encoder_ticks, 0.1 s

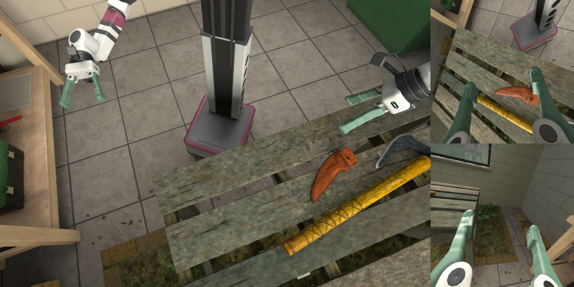R joints -12 23 84 -57 34 -103, 444 -275 224, 87 46 -16, 46 -89 -7, 100. L joints -29 84 79 -55 70 -138, 271 457 273, 13 -51 -85, -96 15 -24, 100. Torso joints 883. Camera 662 259 768, -37 -17 -91, -35 94 -4
1906,2315,3007,1404,2436,875,100,1719,3001,2943,1427,2850,474,100,883

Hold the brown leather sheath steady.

1906,2315,3007,1404,2435,875,100,1709,2972,2875,1499,2856,511,100,883
